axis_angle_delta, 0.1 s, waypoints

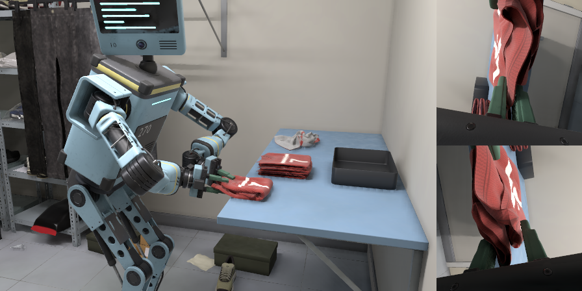R 441 -78 850, 92 32 -20, 18 8 98, 33. L 437 33 838, 94 -28 -20, -19 6 -98, 9. Base. Camera 839 -1424 1361, -29 92 -25, 95 30 0

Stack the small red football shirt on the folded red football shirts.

right position: -0.2 -0.1 -0.4; gripper: 2.1
left position: 0.1 0.0 0.1; rotation: 0.98 -0.09 -0.15 0.1; gripper: 0.5
base: 0.1 0.0 0.0
